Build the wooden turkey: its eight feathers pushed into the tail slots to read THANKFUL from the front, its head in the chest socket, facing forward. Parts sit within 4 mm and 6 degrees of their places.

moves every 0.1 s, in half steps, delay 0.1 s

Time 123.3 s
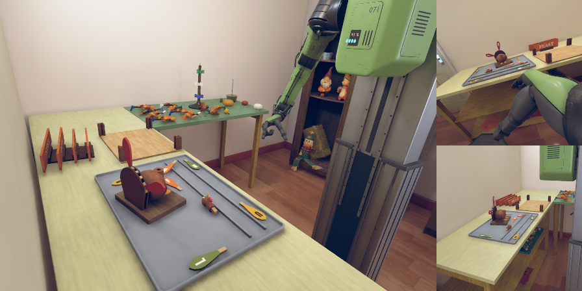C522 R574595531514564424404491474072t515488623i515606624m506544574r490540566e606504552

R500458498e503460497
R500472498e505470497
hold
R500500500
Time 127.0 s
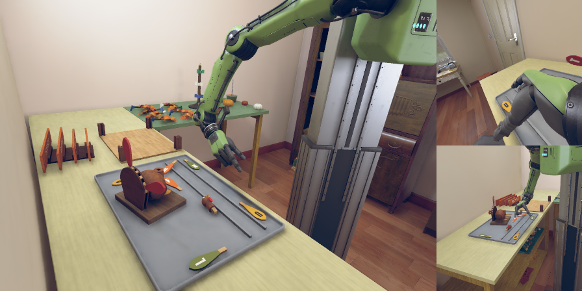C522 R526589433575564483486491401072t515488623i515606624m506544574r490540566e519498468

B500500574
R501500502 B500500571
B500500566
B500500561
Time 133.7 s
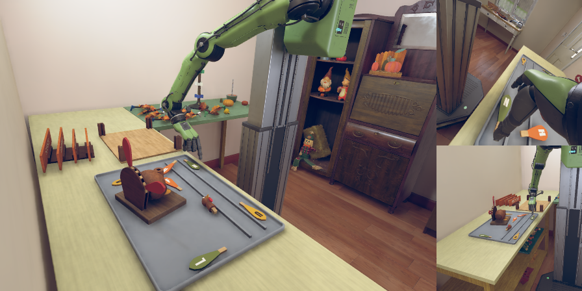C522 R480608497510600501565495424071t515488623i516606624m506543576r490540566e494503502

Ri507500501m498527543
Ri506500501m499551543
Ri504500500m500556524
Rm502531506
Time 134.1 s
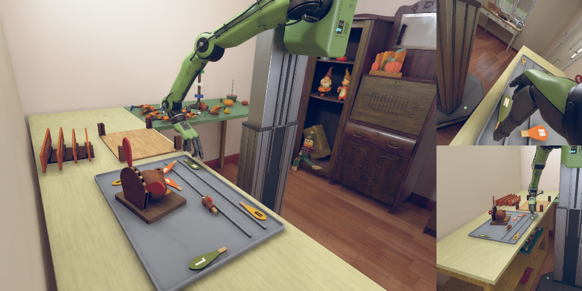C522 R480609497510600501565495424095t515488623i523604625m505591626r490540566e494503502

Rm502516499
hold
hold
Rm500501500
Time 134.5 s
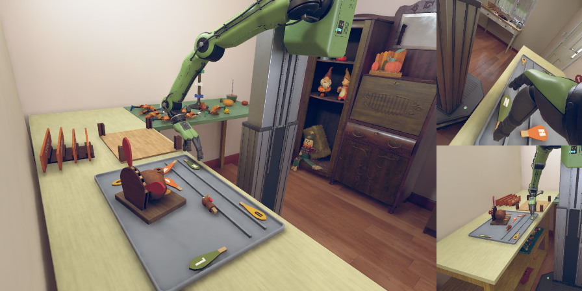C522 R480608497510600501565495424096t515488623i523603625m506606625r490540566e494503502

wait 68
R498514492500498506500
R497528486501496512500
R499534490497498512500
R500532498494500508500
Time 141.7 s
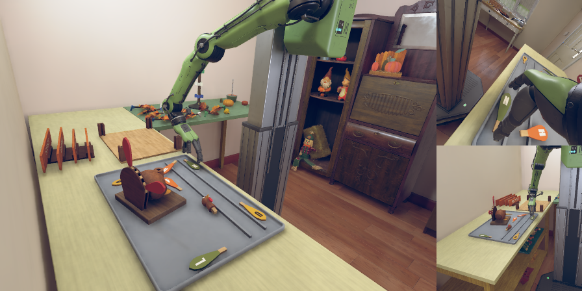C522 R480612495504600501566498425096t515488623i523603625m506606625r490540566e495505501

R502528502494500506500
R500522502496500506500
R500516500498500504500
R500510500498500502500
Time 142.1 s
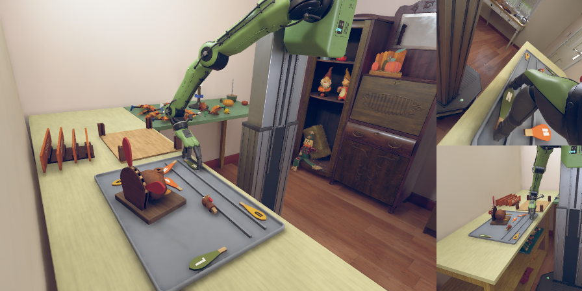C522 R480618495500600498566498425096t515488623i523603625m506606625r490540566e499512499

R500506500498500502500
R500506500i500503499
hold
Ri500503499
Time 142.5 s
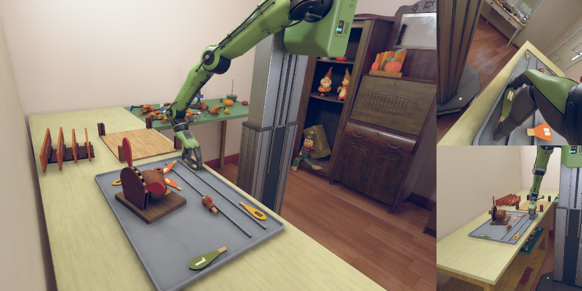C522 R480619495499600496566498425096t515488623i524605625m506607625r490540566e500514499

Ri500501500
hold
Rt500505501i500496501
Rt500509503i500497501m500497501
Rt500512503i500497501m500495501r500500497
Rt500509503i500498501m500496501
Rt500507502i500498501r500500497
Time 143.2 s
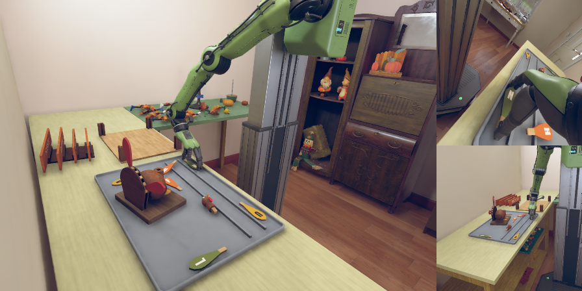C522 R479619495499600496566498425096t515490624i524606624m506607625r490540564e500514499

R502498498t500506502r500501498
Rt500509502i499496501m500494501r500501498
R500496498502500498500t500514503i499495502m500492501r500501497
R500494498i499495502
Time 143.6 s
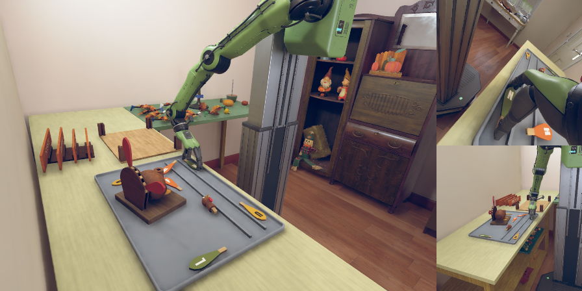C522 R480619495499600497566498425096t515490623i524605625m506607625r490541561e499513499

R498490498502500498500t500510503i500497501m501495501r500501497
R498486498502500498500t500507502
R498486496502500496500t500506501m501498500r500500499
R496488494502502496500m500499500
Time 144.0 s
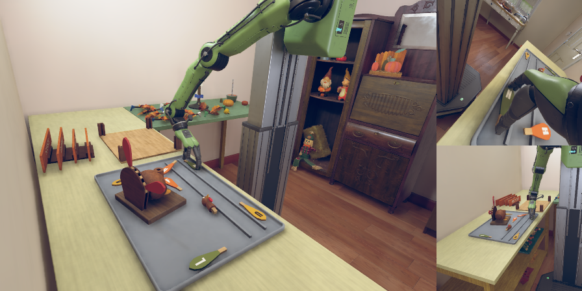C522 R479616495501600498566498425087t515499626i523600626m506602626r490542558e497509500

R487490491t500491498i500503499m500501499r500499506
R481494483502502500500r500500507
R481498483500502500500r500499506
R490500493500502500500r500499503
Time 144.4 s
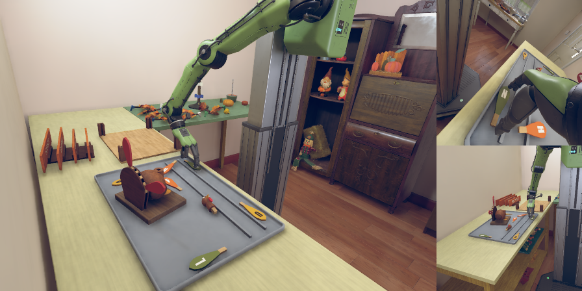C522 R477615493502600500565498424093t515494625i523600626m506602625r490541563e496509498

R498502500
hold
R504500502500498500500t500496499i500506498m500504500
R512498503500494500500
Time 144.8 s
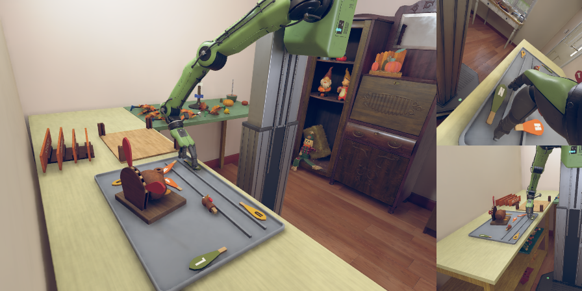C522 R475615492502600499564499423096t515491624i523600626m506603625r490540566e496510497

R520500507498492500500
R521504511498496502500
R515512511
R508514507498500502500
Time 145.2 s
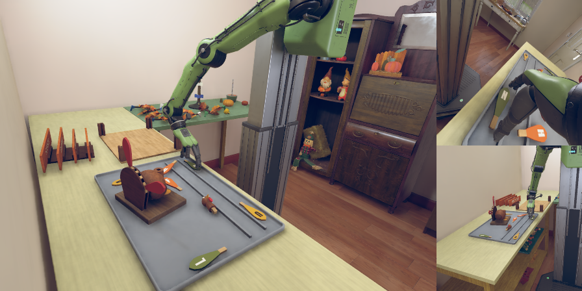C522 R479616493501600499567499426096t515488623i523605625m507607625r490540566e496508500

R504514502496500504500
R500512500
R500510500498500502500t500502501i501500500m500498500
hold
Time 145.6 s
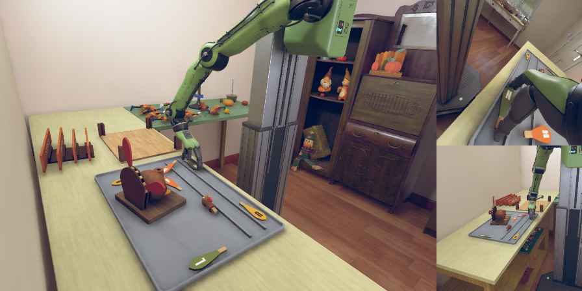C522 R480618494499600497567498426096t515488623i523606624m507606625r490540566e499512499

Ri500498501
hold
Rt500502501r500500499
R500500500t500501500r500500498
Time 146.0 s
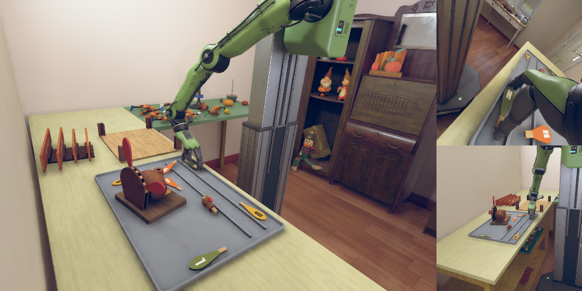C522 R480618494499600496567498426096t515489623i524606624m507605625r490540566e499512499

R498494500502500500500
R496484496504500498500t500502501m500499500r500500498
R490478493506502496500t500503501i500498501m500498500
R481486483504504496500t500499500i501500500m499500500r500500502
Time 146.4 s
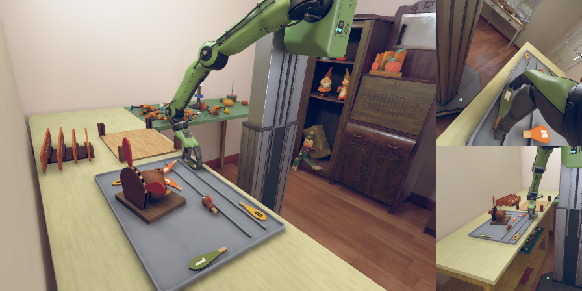C522 R479616494501600498567498426096t515491624i524604625m506604625r490540563e497510499

R474496476502506498500i500501500m500501500r500500503
R483502481500506500500m500501500
hold
hold
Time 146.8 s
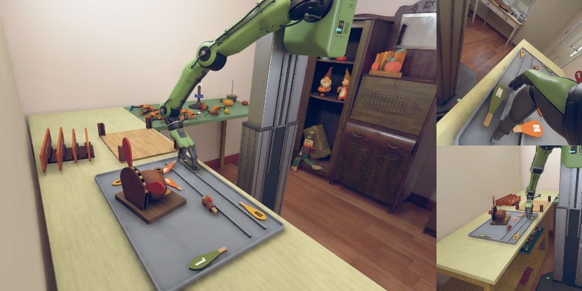C522 R475615490502600499564498423096t515489623i524604625m506605625r490540566e496511496

hold
R511498509500496500500t500499500i500501500m500502500
R521496517500492502500
R521500521i500501500
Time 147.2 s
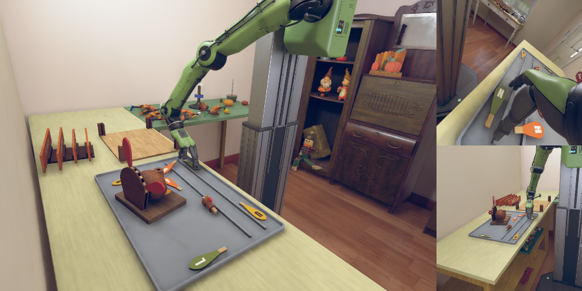C522 R477615491502600499566498425096t515488623i524605624m506606625r490540566e496510497

R517508517
R510512507498500502500
R504514502496500504500
R500514500
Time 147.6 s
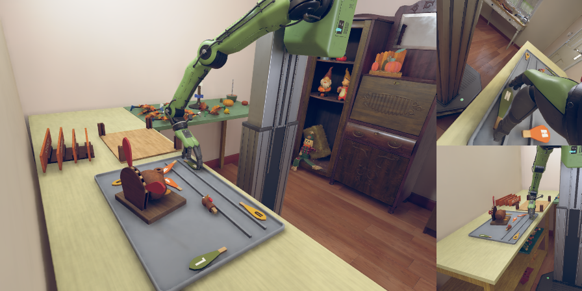C522 R479617494500600498567499426096t515488623i524606624m506606625r490540566e498510499

R500510500498500502500t500501501i500498501m500498500
hold
R502502500
R500502500t500503501m500499500
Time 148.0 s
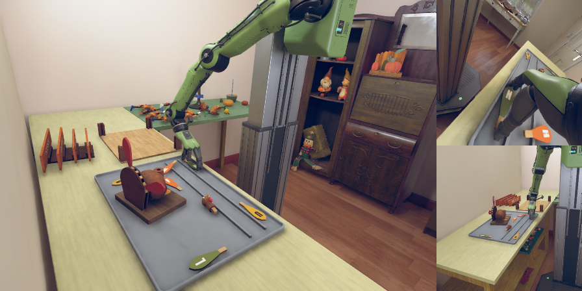C522 R480618494499600497567498426096t515488623i524606624m506605625r490540566e499512499

Rt500508502i500497501m500497500r500500497
Rt500506502i500498501m500498501
Rt500503501m500499500r500500497
Ri500499500m500501500r500501498
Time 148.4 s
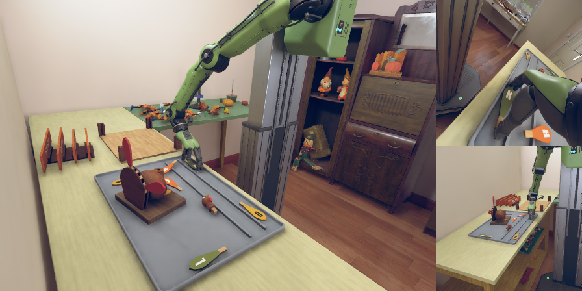C522 R480618494499600497567498426096t515489623i524606624m506604626r490540563e499512499

Rt500501501
Rt500502501m500499500
R498500500t500501500i500499500m500499500r500499501
R498498500502502500500t500500501m500501500
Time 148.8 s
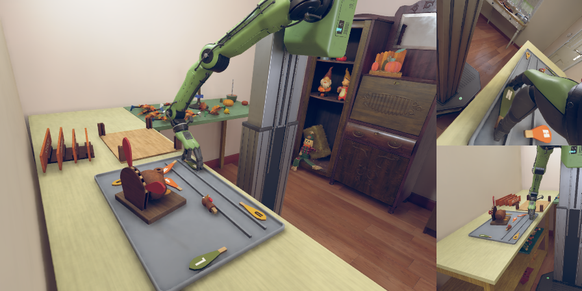C522 R479619494499600497567499426096t515489623i524607624m506604625r490541562e499512499

R500494500504502498500m500501500
R502490502i500499501
R504494504i500500501m500501500
R504502504t500499500r500500502
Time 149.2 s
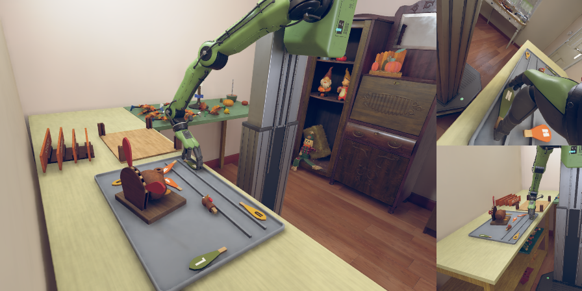C522 R480617494500600499566499425096t515489623i524606624m506605625r490540563e497510500

R502508502498500502500m500501500
R502510500t500502500i500499500m500499500r500500503
Rt500501500
hold
